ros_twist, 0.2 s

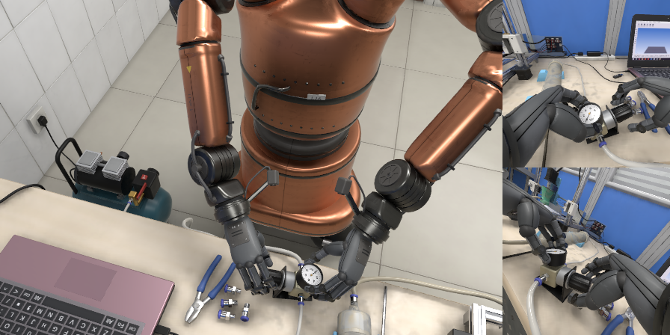R 671 67 49, 10 49 -87, 91 31 28, 41, tips 13 12 105, 18 66 106, 3 66 105, -11 66 102. L 658 137 63, 20 -72 -66, -95 -30 3, 34, tips 12 -18 104, 17 -65 105, 3 -65 105, -10 -60 102. Camera 996 131 766, -60 -18 -78, -29 96 0

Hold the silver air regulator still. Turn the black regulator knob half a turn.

right_twist: {linear: {x: 0.002, y: -0.002, z: -0.001}, angular: {x: -0.12, y: 0.51, z: -0.17}}
right_gripper: {position: 0.039}
right_thumb: {thumb_x: 0.000, thumb_y: 0.010, thumb_z: 0.001}
right_index: {index_x: 0.002, index_y: -0.008, index_z: 0.000}
right_middle: {middle_x: 0.000, middle_y: 0.000, middle_z: 0.000}
right_ring: {ring_x: 0.000, ring_y: 0.000, ring_z: 0.000}
left_twist: {linear: {x: 0.000, y: 0.000, z: 0.000}, angular: {x: 0.00, y: 0.00, z: 0.00}}
left_gripper: {position: 0.019}
left_thumb: {thumb_x: 0.000, thumb_y: 0.000, thumb_z: 0.000}
left_index: {index_x: 0.000, index_y: 0.000, index_z: 0.000}
left_middle: {middle_x: 0.000, middle_y: 0.000, middle_z: 0.000}
left_ring: {ring_x: 0.000, ring_y: 0.000, ring_z: 0.000}
